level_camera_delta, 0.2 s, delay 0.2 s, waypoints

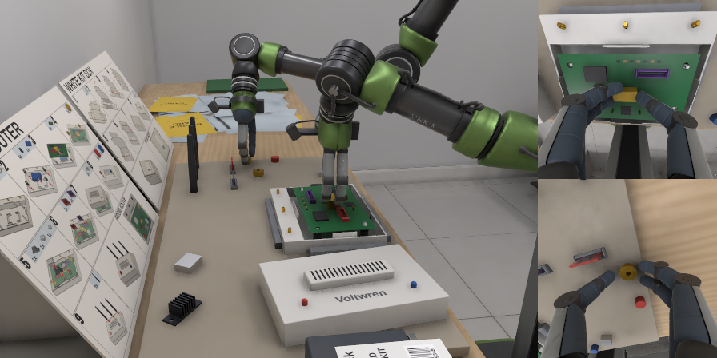R -60 394 1131, 0 100 3, 7 -3 100, 33, tips 0 -25 145, 12 24 147, -12 24 146. L 106 366 827, -4 100 -7, -1 7 100, 22, tips 0 20 144, 12 -14 145, -12 -25 146. Base. Camera 435, -1 38 93, 100 1 0

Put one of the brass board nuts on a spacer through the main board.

R500506500501499500501t500500500i500500500m500500500 L500508500500500500485t500487495i500499500m500519493 B500500500
